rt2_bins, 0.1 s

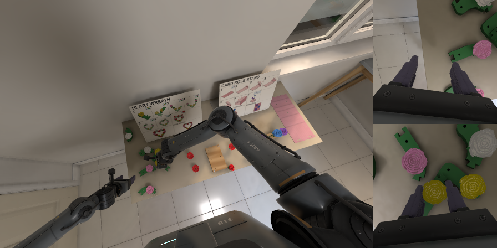R 328 137 36, 4 36 -93, 99 -13 0, 44. L 286 324 78, 33 -9 -94, -27 -96 0, 66. Base. Camera 214 -16 893, 35 -10 -93, -28 -96 0

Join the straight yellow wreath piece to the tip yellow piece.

0 128 128 127 128 128 128 163 128 128 128 128 128 128 77 128 128 128
